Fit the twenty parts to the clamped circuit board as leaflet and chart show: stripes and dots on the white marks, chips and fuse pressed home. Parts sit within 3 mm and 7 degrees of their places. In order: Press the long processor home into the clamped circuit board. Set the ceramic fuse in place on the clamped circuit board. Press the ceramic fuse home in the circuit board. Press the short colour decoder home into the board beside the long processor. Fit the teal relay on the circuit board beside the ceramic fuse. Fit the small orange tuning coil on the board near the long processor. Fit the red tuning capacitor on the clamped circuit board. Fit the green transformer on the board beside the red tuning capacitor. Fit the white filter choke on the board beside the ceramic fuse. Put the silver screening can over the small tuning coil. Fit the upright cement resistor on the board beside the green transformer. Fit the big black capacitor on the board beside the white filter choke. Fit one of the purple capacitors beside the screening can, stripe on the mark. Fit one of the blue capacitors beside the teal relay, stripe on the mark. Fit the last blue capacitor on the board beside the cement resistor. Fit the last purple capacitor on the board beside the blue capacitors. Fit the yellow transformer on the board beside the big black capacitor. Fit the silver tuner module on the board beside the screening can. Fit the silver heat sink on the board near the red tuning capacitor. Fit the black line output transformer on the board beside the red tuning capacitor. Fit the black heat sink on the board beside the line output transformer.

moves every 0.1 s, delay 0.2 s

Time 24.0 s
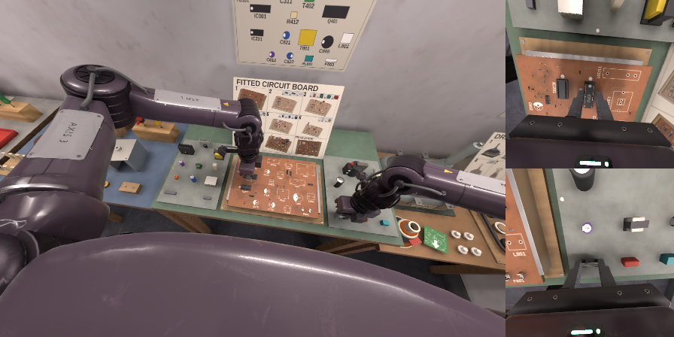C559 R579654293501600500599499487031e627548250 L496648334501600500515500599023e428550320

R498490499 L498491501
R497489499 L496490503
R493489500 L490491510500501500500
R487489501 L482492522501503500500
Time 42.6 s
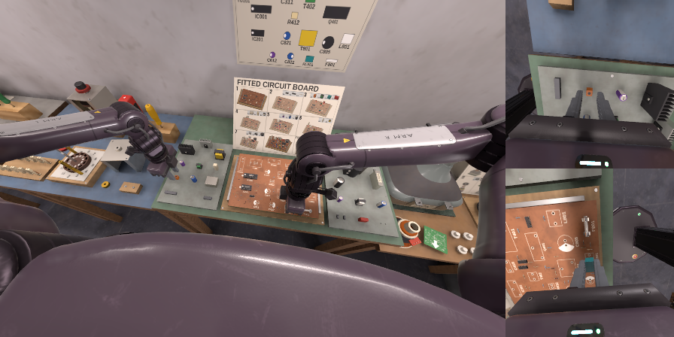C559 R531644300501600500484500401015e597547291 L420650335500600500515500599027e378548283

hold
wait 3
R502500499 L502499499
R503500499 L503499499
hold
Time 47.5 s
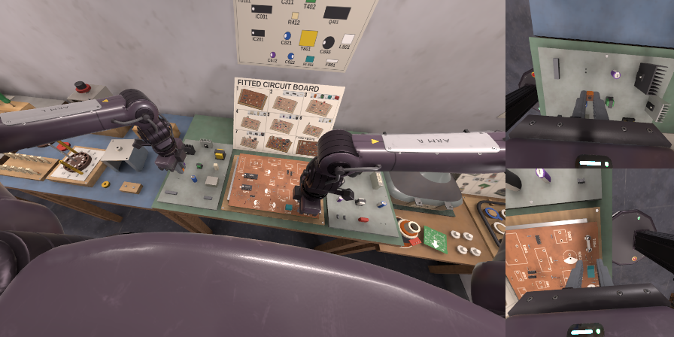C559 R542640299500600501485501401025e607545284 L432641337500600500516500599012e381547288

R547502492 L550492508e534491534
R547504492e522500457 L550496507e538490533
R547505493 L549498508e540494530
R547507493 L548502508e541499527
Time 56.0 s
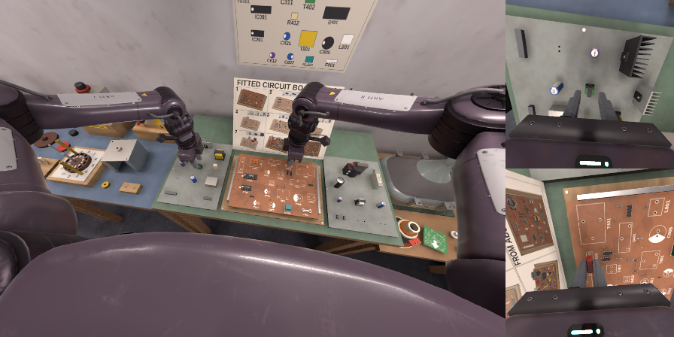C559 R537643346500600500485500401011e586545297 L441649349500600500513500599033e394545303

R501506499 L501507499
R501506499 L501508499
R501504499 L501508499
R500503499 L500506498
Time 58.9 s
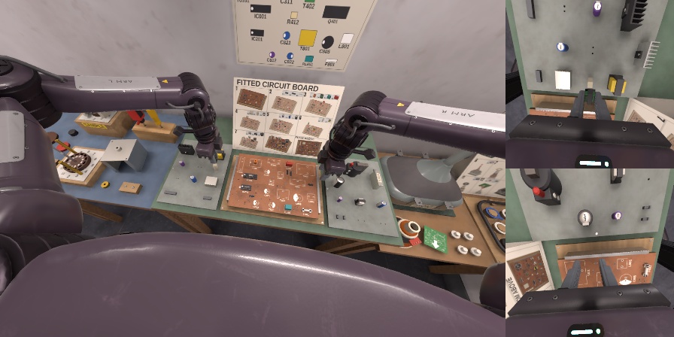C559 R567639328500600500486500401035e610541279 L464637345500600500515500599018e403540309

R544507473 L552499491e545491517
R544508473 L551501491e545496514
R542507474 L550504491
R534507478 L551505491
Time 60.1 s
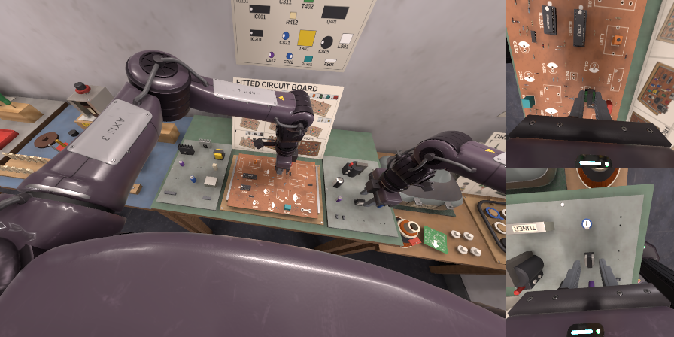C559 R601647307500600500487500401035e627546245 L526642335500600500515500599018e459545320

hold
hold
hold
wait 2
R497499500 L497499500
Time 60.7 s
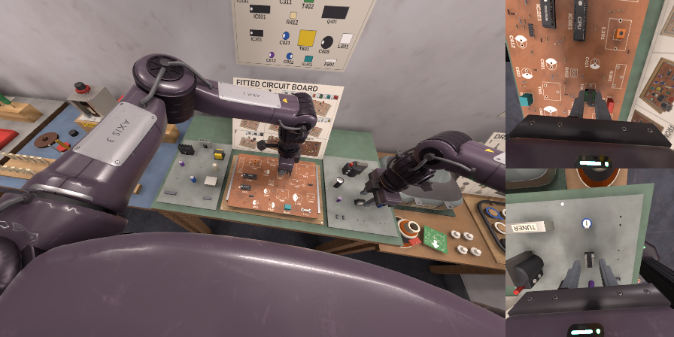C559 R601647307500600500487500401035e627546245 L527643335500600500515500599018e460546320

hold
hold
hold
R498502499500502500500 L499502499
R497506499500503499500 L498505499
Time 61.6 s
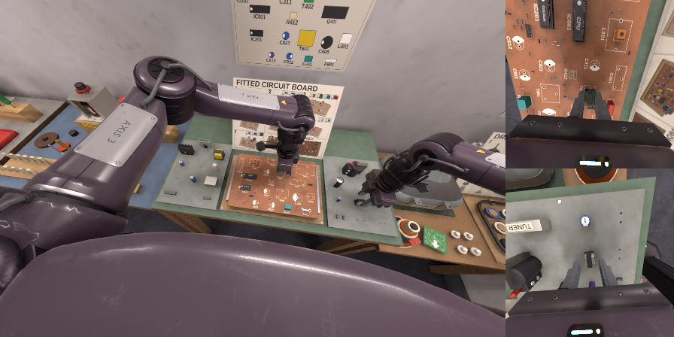C559 R600650307501600500485500401035e627547247 L526645336500600500515500599018e460547320

R499507499 L499504499
R499505499 L499503499
R499503499 L498502499
L498501499
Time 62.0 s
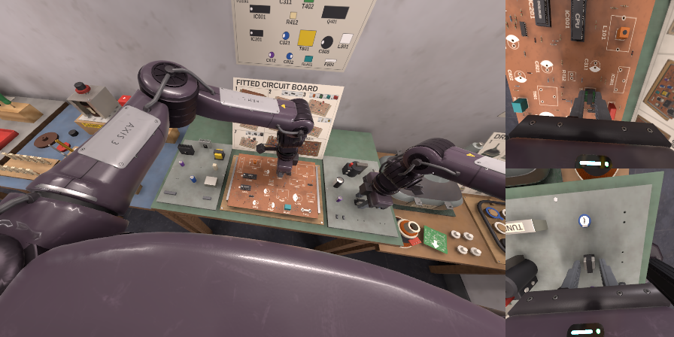C559 R600654307501600500485500401035e626547249 L527647335500600500515500599018e460548320

hold
hold
R499499499500500500479 L499500499500500501510
hold
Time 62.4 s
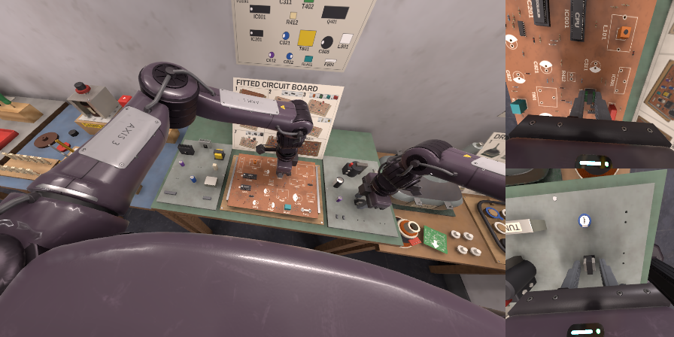C559 R600655307501600500485500401035e626548249 L526648336500600500515500599018e460549320

L499500499500500500500
hold
hold
hold
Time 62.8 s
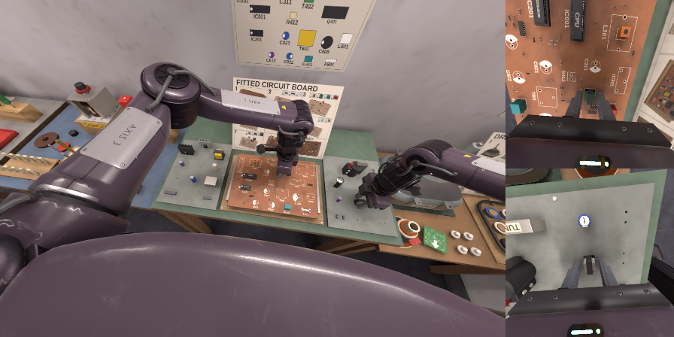C559 R600655307501600500485500401028e626548249 L526648336499600500515500599028e461549320

hold
hold
R499499499500500500490
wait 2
R499495500 L499495499
R499491500 L498491499
R497487499 L495484499
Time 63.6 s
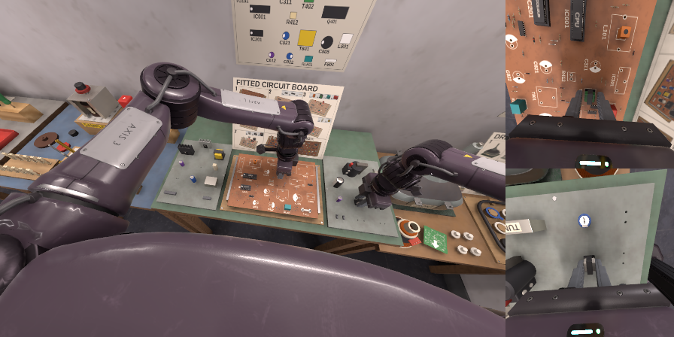C559 R600654307500600500485500401020e626548249 L526648335499600500515500599028e461549320

R493484499 L491480499500500500522
R485482500 L479482497
R478482501 L466486496e472483503
R471482502 L457491496e463481502
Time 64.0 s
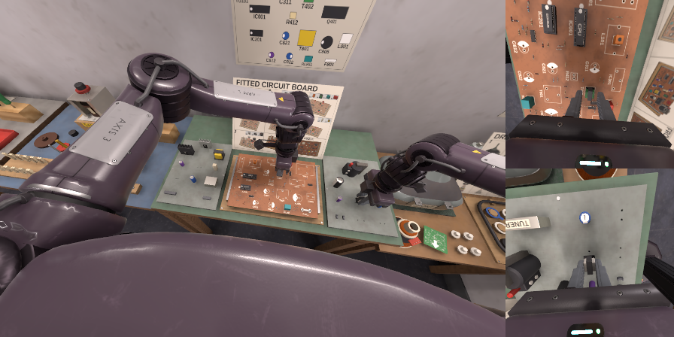C559 R597648308500600500485500401020e626546248 L522640335499600500515500599028e454544321

R467484502 L452495495e459487500
R466488501 L451500494e458494498
R467491502 L452502494e458496495
R468493502 L451504494e459500493
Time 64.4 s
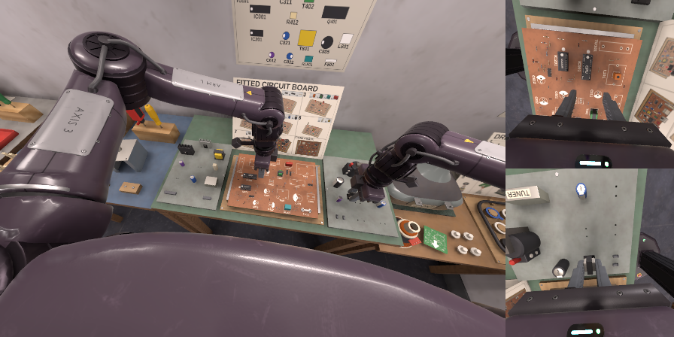C559 R586642309501600500485500401020e626544252 L505638334500600500515500599050e441539321

R467495501 L451506495
R466498501 L450508495
R467500501 L451509495
R467500502 L452508495
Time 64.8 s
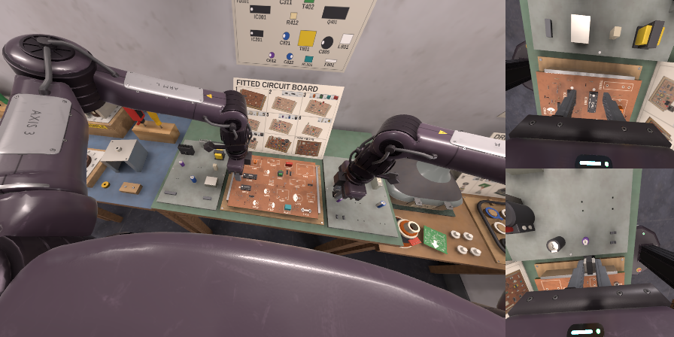C559 R570640310501600500485500401020e620543264 L481641331500600500515500599050e417539316

R469502502 L454509495500500500500
R475503501500500501500 L462509495
R481502501 L471508496
R489503500 L483506497
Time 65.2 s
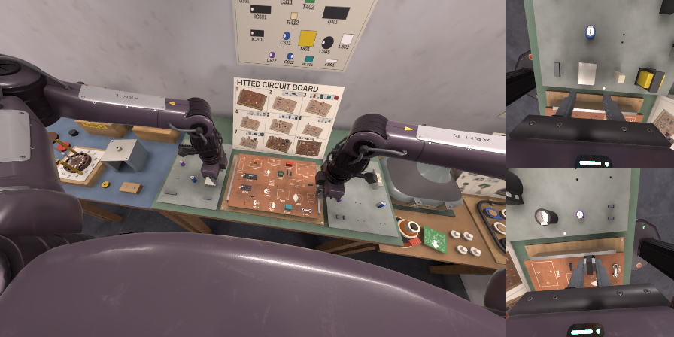C559 R558640311501600500485500401020e616544273 L464645330500600500515500599050e404540310

R495503499 L493505498
R499502499 L498503499
hold
hold
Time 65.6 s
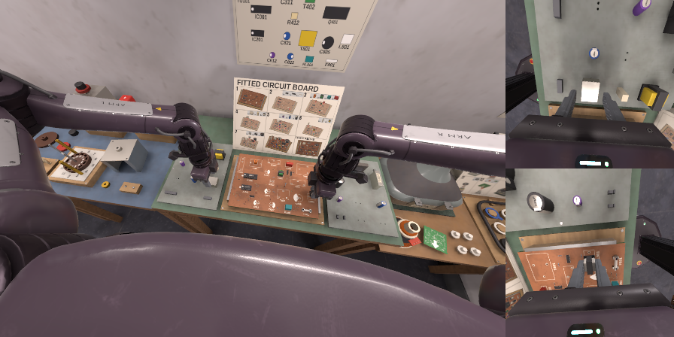C559 R554642311500600500485500401020e613545277 L457648329500600500515500599050e397542305

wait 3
R501500499 L501500500
hold
L501499499
hold
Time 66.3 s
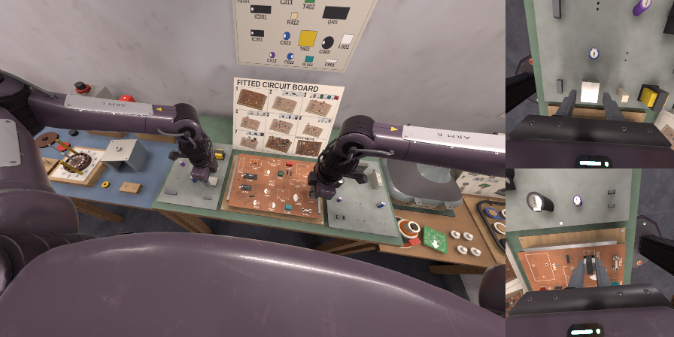C559 R554642311500600500485500401020e613546277 L457648329500600500515500599050e398542306

hold
R500502499 L499502499
R500505499500500499500 L499505499
R501507499 L500507499
R501508499 L500508499
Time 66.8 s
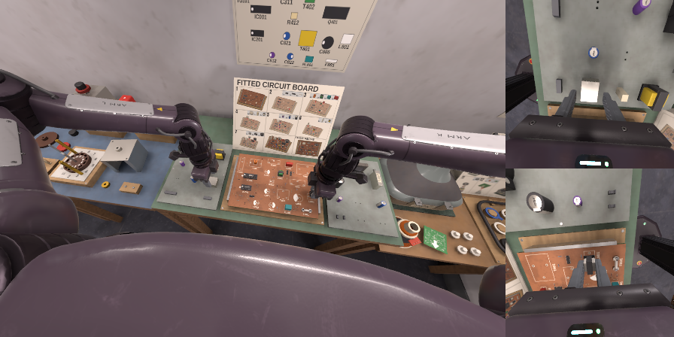C559 R554642311500600500485500401020e613546277 L457648329500600500515500599050e398542306

R500507499 L500508499
R500505499 L500508499
R500503499 L500507499
R500503499 L500505499
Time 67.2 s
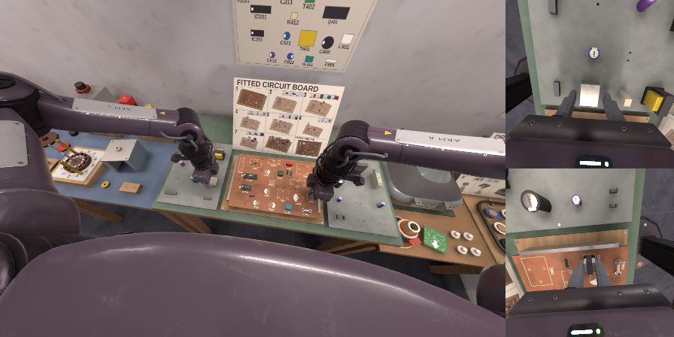C559 R554646311501600500485500401020e612547278 L457652329500600500515500599050e398544306

R500503499 L500503499e498507499
R500502499 Le498508499
hold
hold
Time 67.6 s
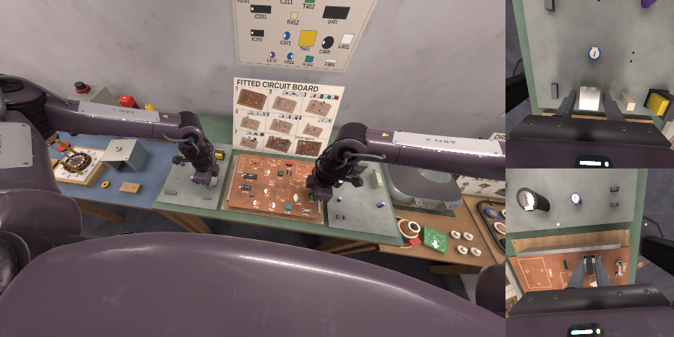C559 R554647311501600500485500401020e612548278 L457654329500600500515500599050e398546306

hold
hold
R500499499
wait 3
R500500499500500500510 L500499499500501500479
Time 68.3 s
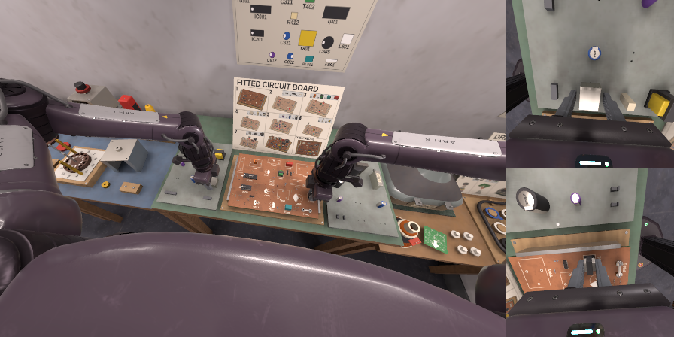C559 R554648311501600500485500401020e612548278 L457655329500600500515500599050e398547306

hold
hold
hold
hold
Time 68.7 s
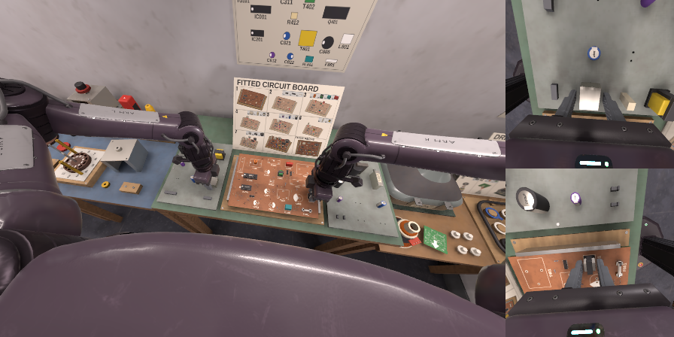C559 R554648311501600500485500401030e612548278 L457655329500600500516500599050e398547306

R500499499
hold
R500496499 L500496499
R500493499 L500492499
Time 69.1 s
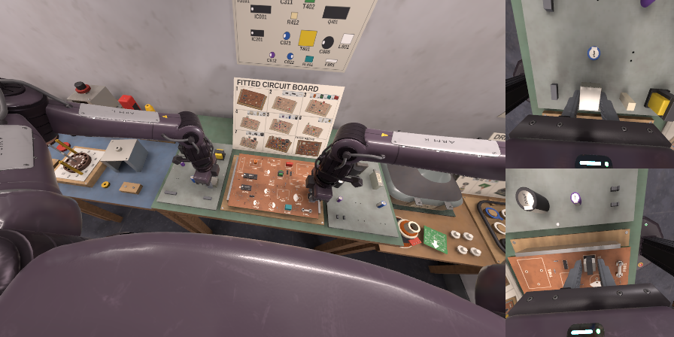C559 R554648311501600500485500401030e612548278 L457655329500600500516500599035e398547306

R500489499 L502485500500499500490
R500487498 L506479501
R503486499 L516473506
R506487502501500500514 L528470512
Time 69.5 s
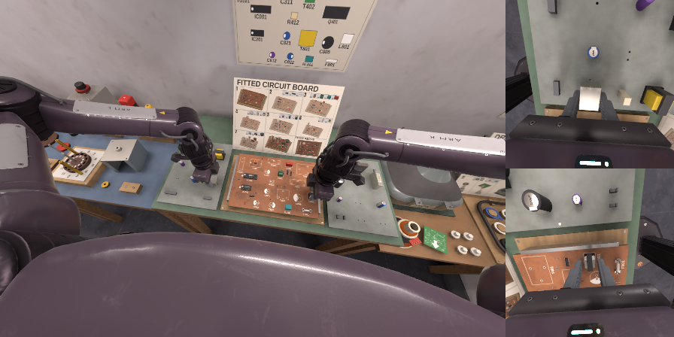C559 R554644311501600500485500401030e612547277 L458650330500600500515500599035e398546306

R514490507 L538474516
R525494512 L543481518e540491522
R533498516 L545488519e544493521
R537500518 L546493519
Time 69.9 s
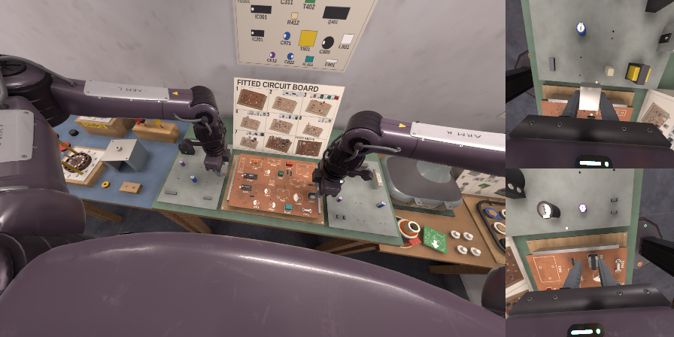C559 R560639315501600500485501401043e615545273 L473638337500600500515501599035e410540313

R538502518 L544499518
R538504518500500500500 L542502518
R532505515 L536504516501500499500
R524505512 L528505512
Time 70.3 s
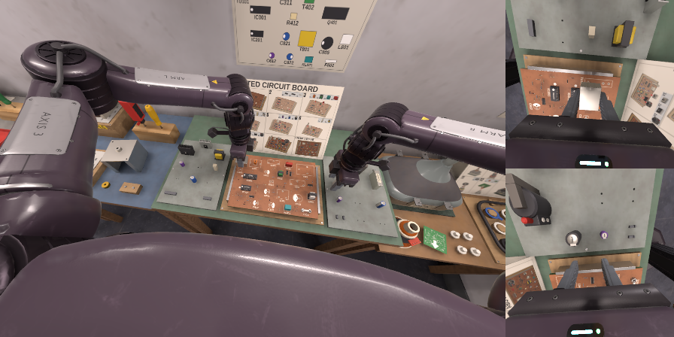C559 R577641323500600500485500401044e618545268 L493637345499600499515501599035e429541320

R514504507 L516505507
R506503503 L507505503
R501502500 L501504501
R499501500
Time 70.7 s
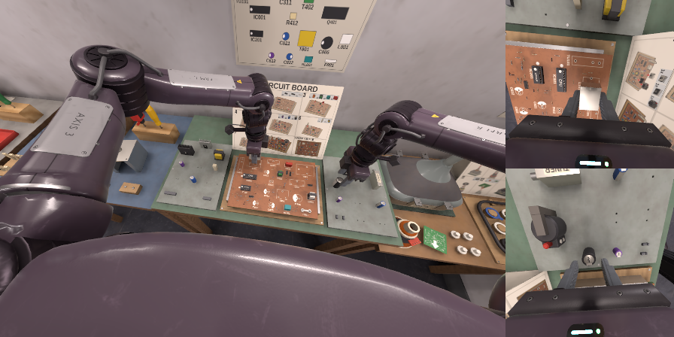C559 R584643326500600500485500401044e618546267 L502640349500600500515500599035e438543321

hold
hold
hold
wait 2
R498498499 L497499499
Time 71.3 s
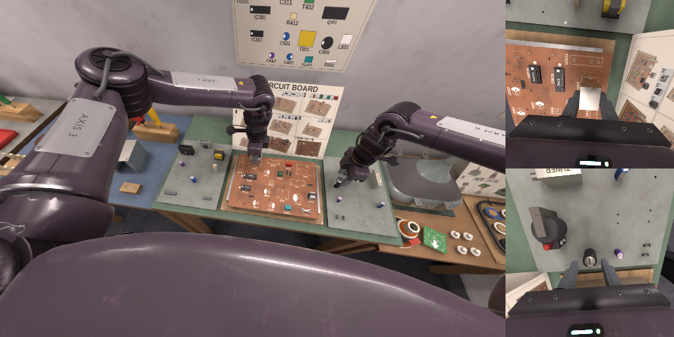C559 R585644327500600500485500401044e619546268 L502641349500600500515500599035e439544321

hold
hold
hold
L499502499
L499504499
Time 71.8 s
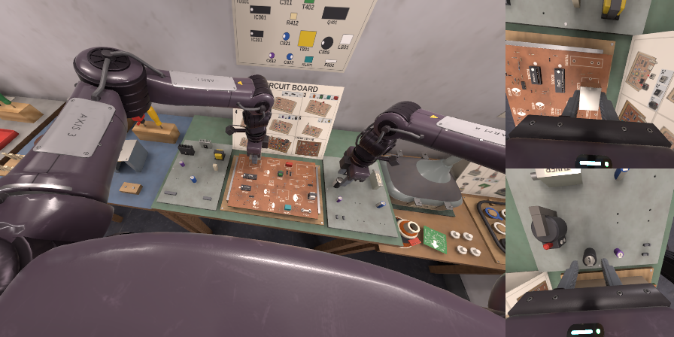C559 R584644327500600500485500401044e619546268 L502640349500600500515500599035e438544321

L499507498500501500500
L499509498
L499509499
L499508499
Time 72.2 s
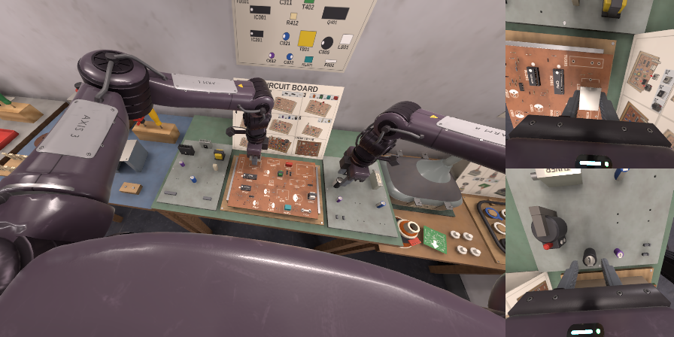C559 R584644327500600500485500401044e619546268 L502643349500600500516500599035e439545321

L499507499
L499505499
L499503499
L499503499e504499501
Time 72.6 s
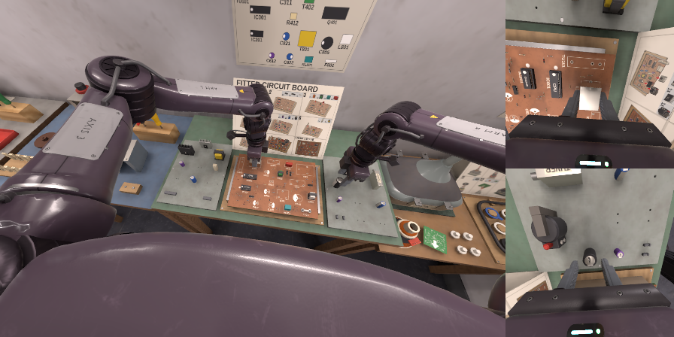C559 R584644327500600500485500401044e619546268 L502647349500600500516500599035e440547321

L499503499
hold
hold
L499501499500500500510
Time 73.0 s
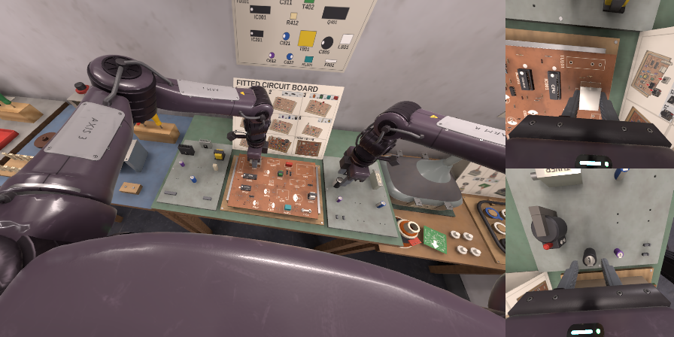C559 R584643327500600500485500401044e619546268 L502648349500600500516500599035e440547322

hold
hold
hold
L499499499
hold
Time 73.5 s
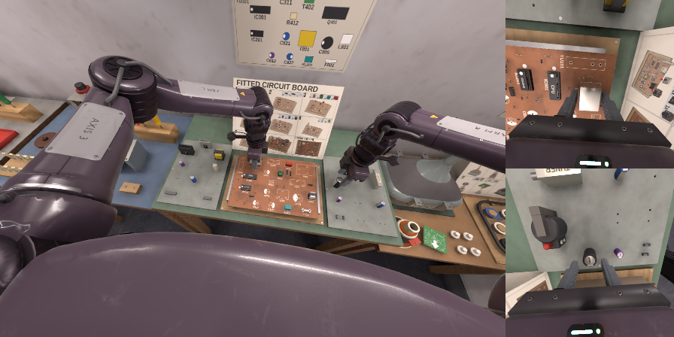C559 R584644327500600500485500401044e619546268 L502648349500600500516500599045e441547322

L498496499
L499493499
L498488499
L495482499
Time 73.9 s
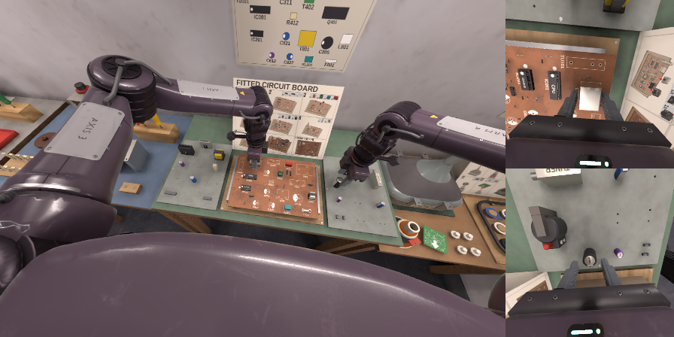C559 R584643327500600500485500401044e619546268 L502647349500600500516500599045e440546322

L487481498501500500481
L475486497
L466491497
L460495496
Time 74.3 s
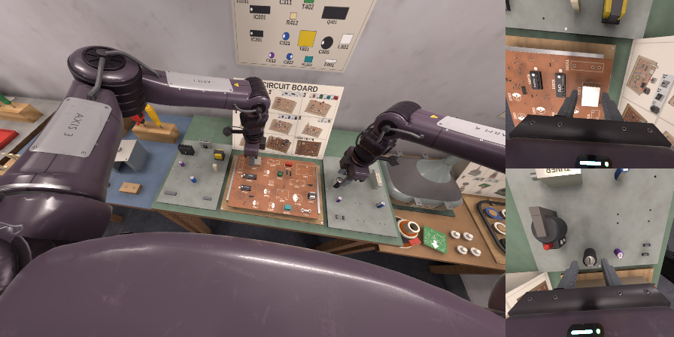C559 R584644327500600500485500401044e618546268 L496640349500600501516499599040e433542321

L457499496
L457502496499500500500e466496489
Re497498504 L458504495
L459506495
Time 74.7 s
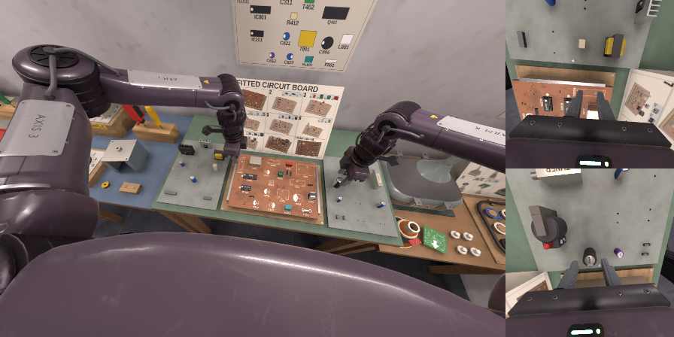C559 R584643327500600500485500401044e619546268 L481639348500600501516499599026e421541318

L463507496
L469507497
L479507497
L489506498
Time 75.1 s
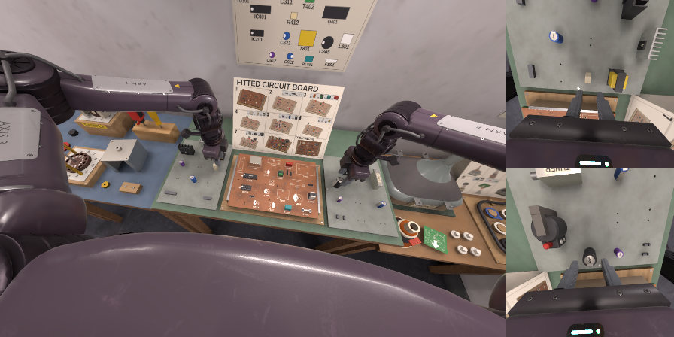C559 R585643327500600500485500401044e619545268 L464642346500600500516500599026e408541312

L496504499
hold
hold
hold
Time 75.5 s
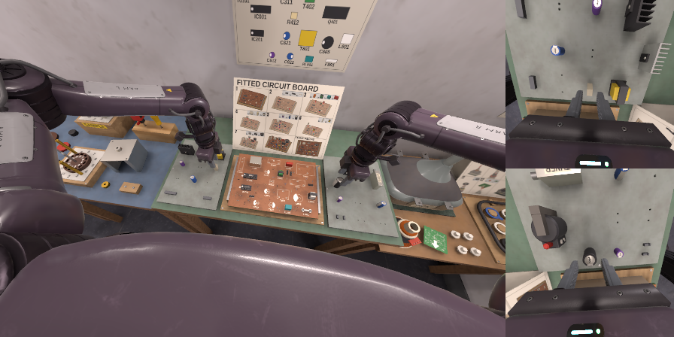C559 R585643327500600500485500401044e619545268 L459644346500600500516500599026e403542310

hold
hold
L500500499
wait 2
L500499499
hold
L500500499
L500502499500501500500
L499505498500502500500
L499508498
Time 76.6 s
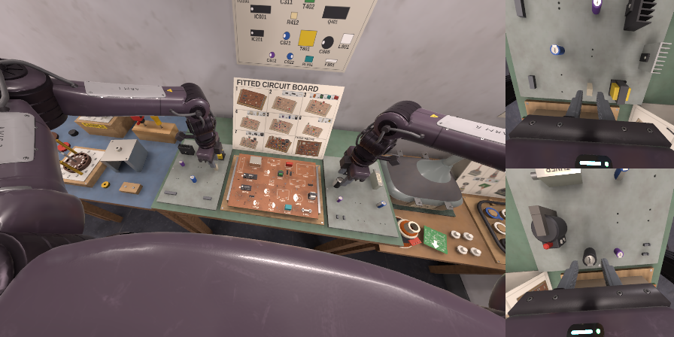C559 R585643327500600500485500401044e619545268 L460645346500600500517500599026e404542310

L499510499
L500510499
L500509499
L500507499
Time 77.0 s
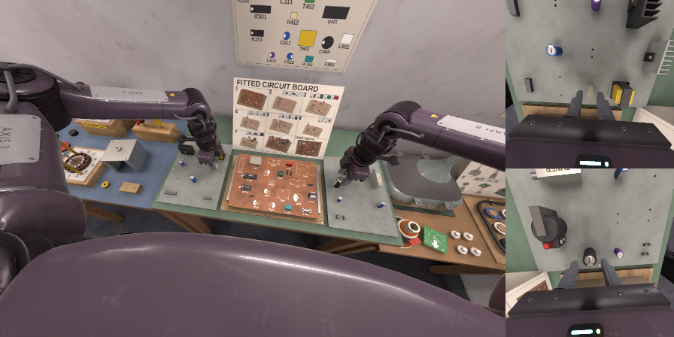C559 R585643327500600500485500401044e619545268 L460649346500600500518500598026e405544311

L499505499
L499503499
hold
hold
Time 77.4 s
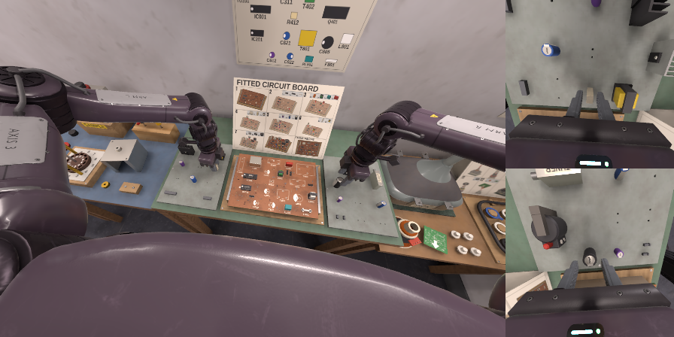C559 R585643327500600500485500401044e619545268 L459652346500600500518500598026e405545311

hold
L500499499500500500481
hold
hold
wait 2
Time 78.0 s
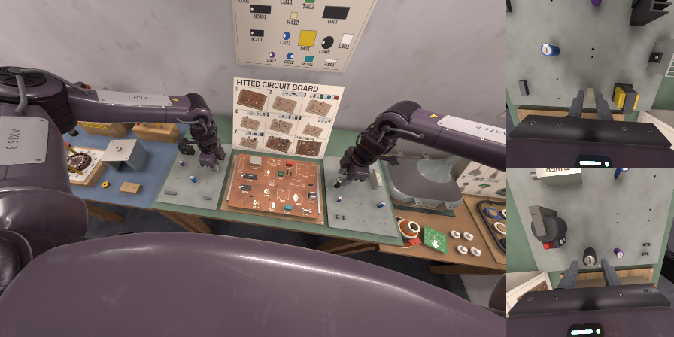C559 R585643327500600500485500401044e619545268 L459652346500600500518500598015e405546311

hold
L500497499
L500494499
L501489499
L504484497
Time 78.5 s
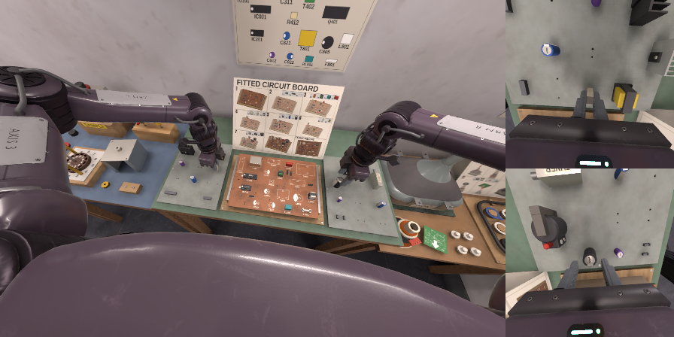C559 R585643327500600500485500401044e619545268 L460651346500600500518500598011e405546311

L513481494e506490503
L525480491e513489507
L536480488e521491511
L544481486500499500500e527493513
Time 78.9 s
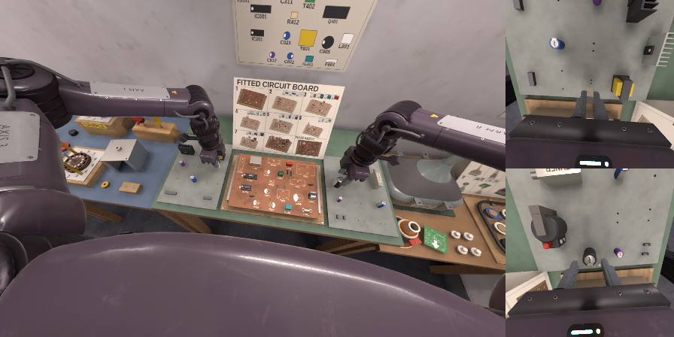C559 R585643327500600500485500401044e619545268 L466643344500600500518500598011e407541312

L547484484
L548488483
L548492484
L547496484e542495510
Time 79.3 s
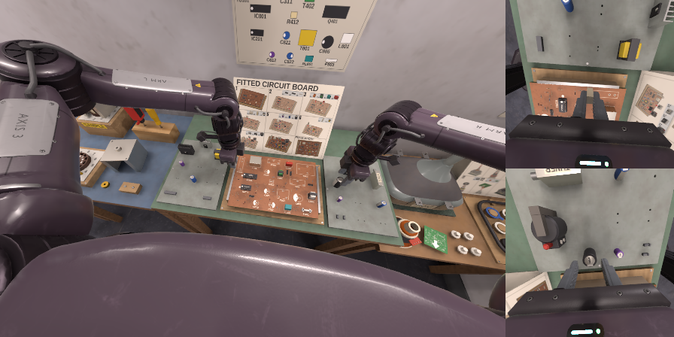C559 R584643327500600500485500401044e619545268 L483636338500600500517500599011e416539316

L546499484500499499500e545491507
L545501485e543498505
L540503487e538506503
L531506489e531509501
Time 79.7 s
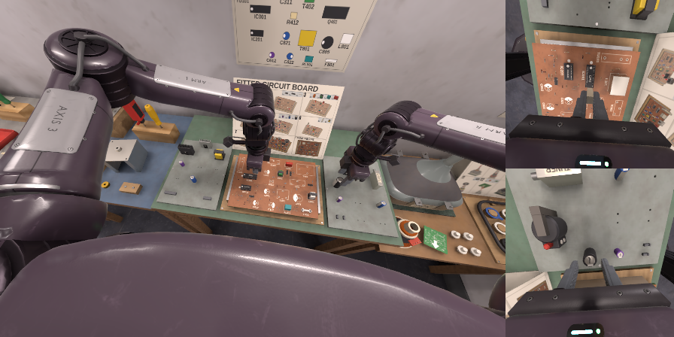C559 R584644327500600500485500401044e618545268 L507636331500600500516500599011e439538321

L521507492e522508500
L511506496e513506500
L503504498e506504500
Le503502500
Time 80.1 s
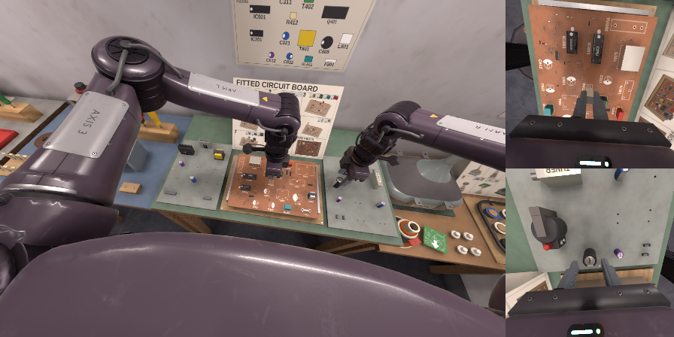C559 R584643327500600500485500401044e618545268 L517638327500600500516500599011e448540321

L499500499500499500500
hold
hold
hold
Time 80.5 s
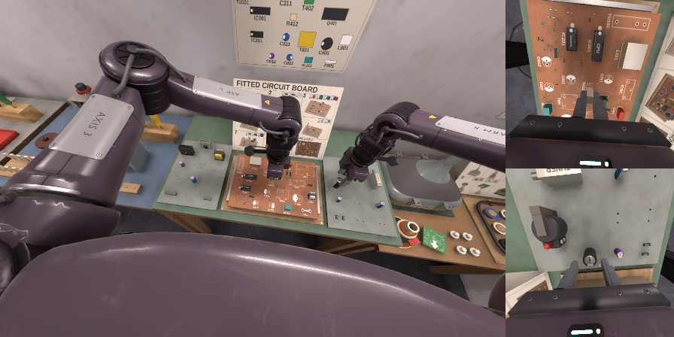C559 R584644327500600500485500401044e618545268 L518640327500600500515500599011e450542321

hold
hold
L498499499
hold
L498500499
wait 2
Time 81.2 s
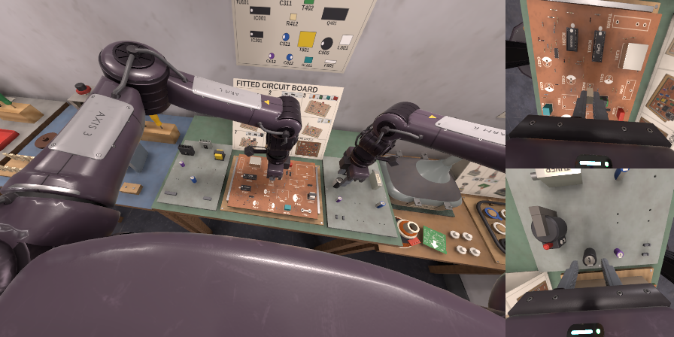C559 R584644327500600500485500401044e618545268 L517640327500600500515500599011e449542321

L499499499
R499501499 L499500499
R500504499 L499503499
R500507499 L499506499
R499509499 L499508499
R499510499 L499508499
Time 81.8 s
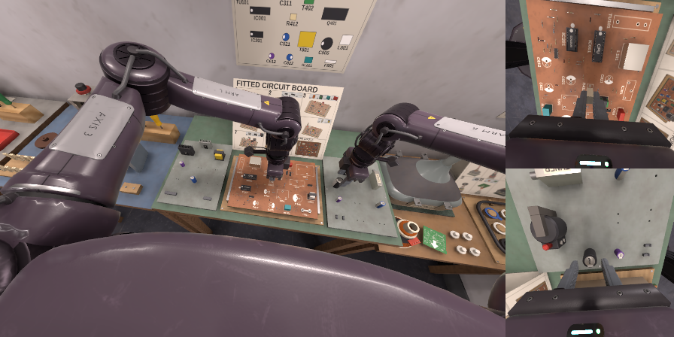C559 R585645327500600500485500401044e618546268 L517641327500600500515500599011e450542321

R499510499 L499506499
R499509499 L499504499
R499506499 L499503499
R499504499 L499503499
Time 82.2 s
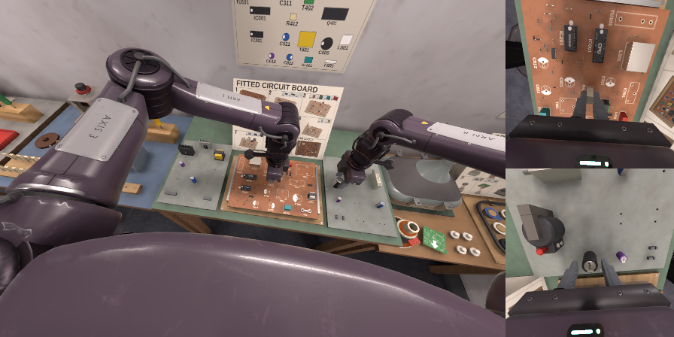C559 R585650327500600500485500401044e618548269 L517644327500600500515500599011e450544321

L499502499
hold
R499499499 L499501499500500499500
hold
